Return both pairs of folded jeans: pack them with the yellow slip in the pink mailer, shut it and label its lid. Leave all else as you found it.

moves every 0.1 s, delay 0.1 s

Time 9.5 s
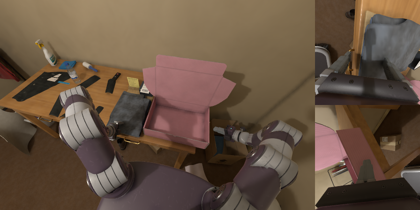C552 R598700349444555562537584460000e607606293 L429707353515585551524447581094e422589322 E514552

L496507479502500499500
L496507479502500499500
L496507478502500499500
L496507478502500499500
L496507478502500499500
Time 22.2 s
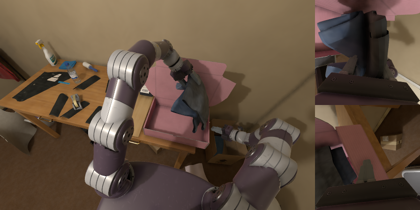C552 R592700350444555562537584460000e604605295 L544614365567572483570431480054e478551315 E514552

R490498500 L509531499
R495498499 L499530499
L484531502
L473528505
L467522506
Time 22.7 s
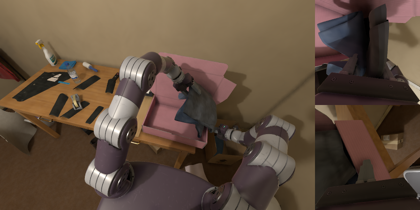C552 R587700351444555562537584460000e601604297 L547632366568571484568430480054e482558320 E514552

L466521508
L466523507
L466524506
L466524506498501500500
L467524508
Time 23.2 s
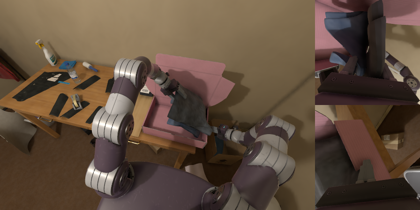C552 R587700351444555562537584460000e602604297 L530644371568571481568430480054e475564327 E514552

L467525507
L468526507
L470527507
L472528506
L477531504
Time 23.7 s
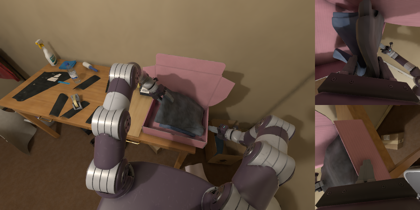C552 R587700351444555562537584460000e602604297 L514658375567571481569430480054e467572334 E514552

L482533502
L488533501
L494529501
L499527500
L501526498
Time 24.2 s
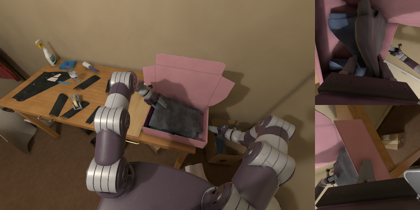C552 R587700351444555562537584460000e602604297 L506676377567571480568430480054e463586340 E514552

L501516498
hold
hold
hold
hold
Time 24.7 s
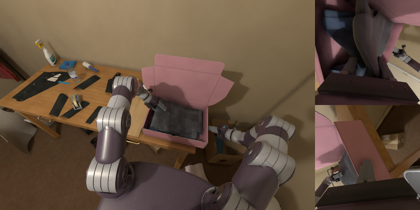C552 R587700351444555562537584460000e602604297 L506683377567571480568430481054e463592341 E514552

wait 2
L500499499
L502505499501498500500
L503512499501498501500
L504516498501498501500
L504515498501497501500
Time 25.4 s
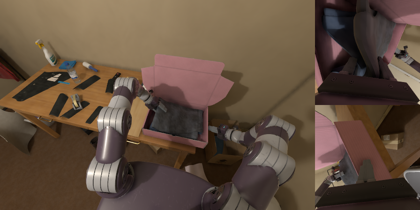C552 R587700351444555562537584460000e602604297 L507687377566572481569431480054e464593342 E514552

L503509497
L501503498500498500500
hold
hold
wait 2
L500498499500499499518
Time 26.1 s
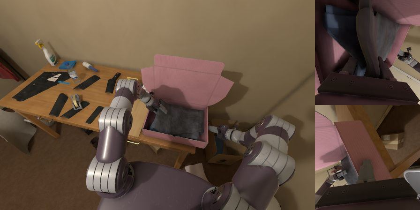C552 R587700351444555562537584460000e602604297 L507691377565573482571432480054e465596342 E514552

hold
L500498498
L499498498500499500500
hold
L497495500
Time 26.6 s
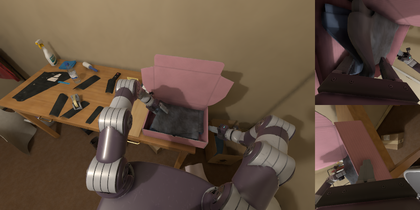C552 R587700351444555562537584460000e602604297 L508691377566573483570432481072e465596342 E514552

L493491501
L486484503
L480478504
L477474505
L476473504
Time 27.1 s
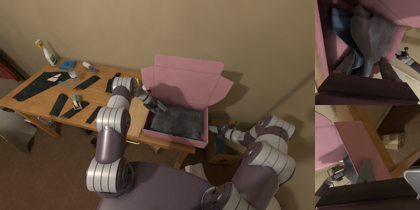C552 R587700351444555562537584460000e602604297 L503685378566573483571432481072e461592341 E514552

R509498498 L473473499
R521497495500499500500 L469473493
R529490487501503500500 L464474484
R529481478501509501500 L460474476499500500500
R528473471501513500500 L458473472
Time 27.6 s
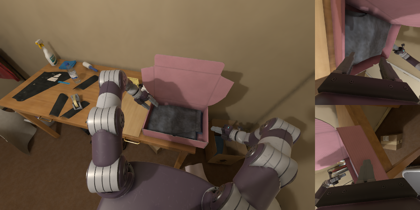C552 R595698348444555563537584459000e606604293 L488671377566573483571432481072e452580337 E514552

R527469467501515500500 L458473471
R526468466501516500500 L470481479
R526468466501516501500 L486491490
R527468466501516501500
R528468466501517501500 L500500500500500500500
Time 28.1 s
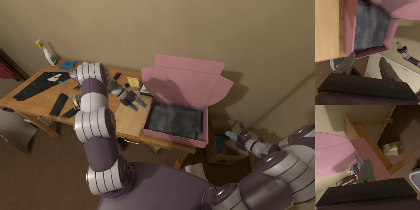C552 R609683332463553577524585453000e612587278 L471661367566573483571432482072e443569330 E514552

R527467465501517501500
R526467464501516500500
R526467464501516500500
R527467464501516501500
R528467464501516501500
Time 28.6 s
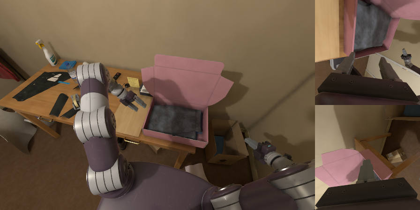C552 R623666313488551585509586450000e611571259 L471661367567573483571431482072e443569330 E514552

R527468464501516500500
R519477474501512500500
R508489488
hold
hold
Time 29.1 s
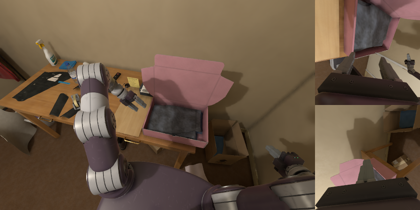C552 R633654299507550586497587450000e606561247 L471661367566573483571431482072e443569331 E514552

hold
B501503498
B504511495
B509522490
B513533485
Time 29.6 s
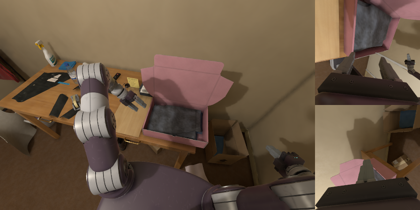C552 R633654299506550587496587450000e605561248 L471661367566573484571432482072e442569331 E514552

B516543480
B519550477
R499499500 B522556474
B524561471
B526563470
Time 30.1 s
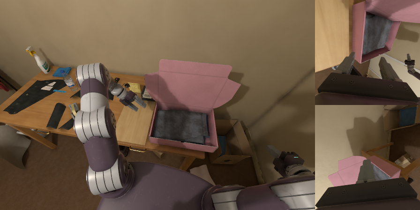C552 R633654299507550586497587450000e606560247 L471661367566573484571432482072e443569331 E514552

B526564470
B525562471
B523559472
B521554475
B518547478
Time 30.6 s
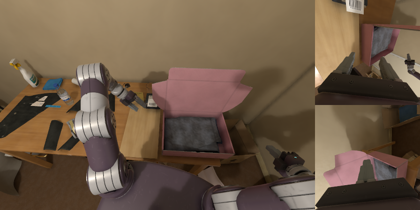C552 R634654299507550586497587450000e607561246 L472661367567573483570431482072e444569330 E514552

B515539482
B511529487
B507519491
hold
hold
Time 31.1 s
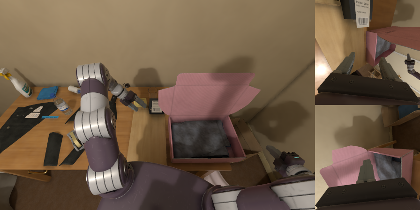C552 R634654298507550586497587450000e607561246 L472661366567573483570431482072e444569329 E514552

hold
L498501506505506501468 B500500500
L493504514510512501500
L491505517512515502500
L492505516512515502500
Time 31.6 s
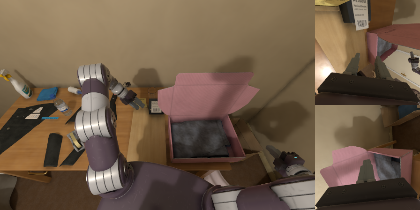C552 R633654299507550586497587450000e606561247 L470662370564575483569434471040e443571332 E514552

L493504515512514502500
L493504515512514502500
L493504516513514502500
L493504516513514502500
L492504516512514502500
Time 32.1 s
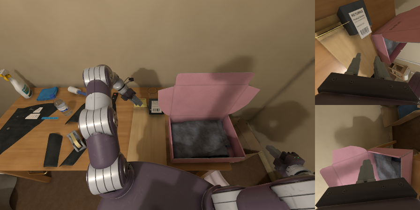C552 R633654299507550586497587450000e606560247 L467665378557580483559446440040e444576335 E514552

L492504516512514502500
L493504516512515502500
L493504517513515502500
L493504517513514502500
L493504516512514502500
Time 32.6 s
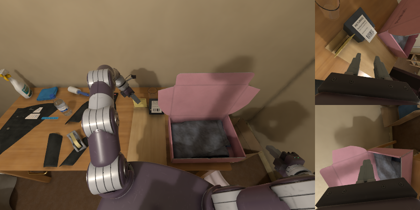C552 R633654299507550586497587450000e606561247 L463667387551585487541463416040e444581338 E514552

L493504516512514503500
L493504516512514503500
L493503517513514502500
L493504517513514502500
L492504517512514502500
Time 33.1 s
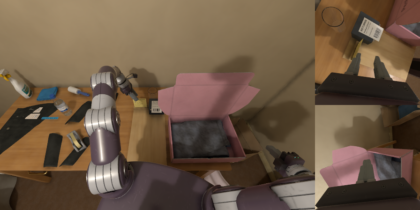C552 R633654299507550586497587450000e606561247 L460669397545589494517485403040e444586340 E514552

L493504515511514502500
L496502510508509501500
hold
hold
hold
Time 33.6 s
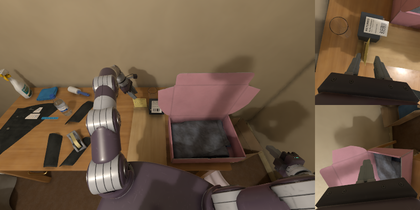C552 R633654299507550586497587450000e606560247 L457671403542591500499500400040e444590342 E514552

L505508502500499500500
L510518505
L511522504
L510521501
L510520499
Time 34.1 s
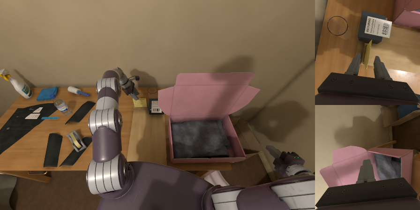C552 R633654299507550586497587450000e606561247 L461677405542591500499500400040e446596343 E514552

L509519498
L505511499
hold
hold
L499499499
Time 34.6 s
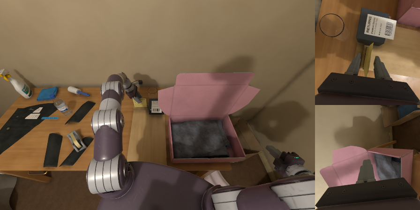C552 R633654299507550586497587450000e606560247 L464685405542591500500500400040e448600344 E514552

hold
hold
L499499500
hold
hold
L499499499
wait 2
L500499499500500500460
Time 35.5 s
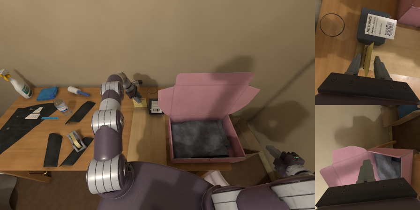C552 R633654299507550586497587450000e606560247 L464685405542591500500500400040e448601344 E514552

hold
hold
hold
L499492499
L499479499
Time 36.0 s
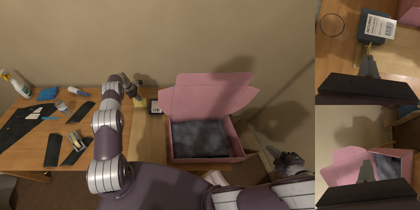C552 R633654299507550586497587450000e606560247 L464685405542591500500500400004e448601344 E514552

L499470498500499499500
L500468495499498499500
L500473489497495497500
L501481481495492495500
L501487475493489493500
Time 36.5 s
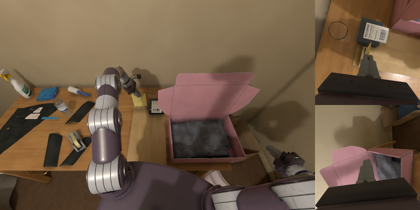C552 R633654299507550586497587450000e606561247 L464671402545590501505498400004e447589342 E514552

L501489471492487492500
L501491470491486492500
L501491469491486492500
L502491470491486491500
L501491470492485491500
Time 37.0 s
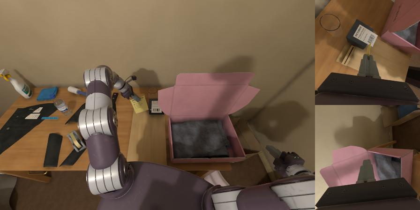C552 R633654299507550586497587450000e606561247 L465666387556583501528482406004e444576335 E514552

L501492469492485492500
L501491469491486492500
L501491470491486491500
L501491470492486491500
L501491470492486491500
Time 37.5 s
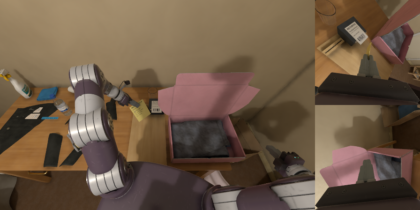C552 R633654299507550586497587450000e606561247 L466662372567574506548463420004e440567327 E514552

L501491470492486492500
L501492471491486492500
L501492471491486491500
L500493477493489493500
L499496488
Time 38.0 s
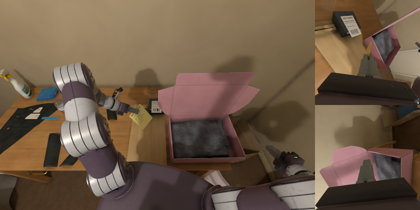C552 R633654299507550586497587450000e606561247 L467658357575565515559445441004e437561318 E514552

hold
hold
hold
hold
hold
B498495502
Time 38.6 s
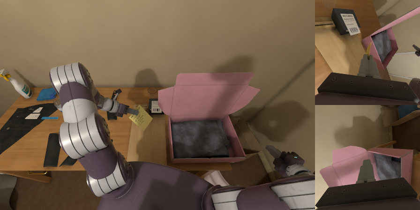C552 R633654299507550586497587450000e606561247 L467657356575564515560443443004e436560316 E514552

B495486506
B491475511
B488465516
B484455520
B482448523
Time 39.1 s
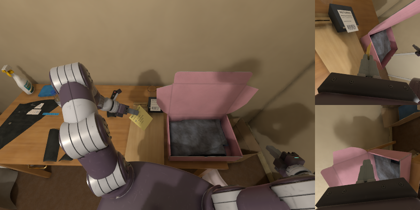C552 R634654298507550586497587450000e608561246 L467657355575564515560443443004e437560315 E514552

B480442525
B479438527
B478435529
B478435529
B478437528
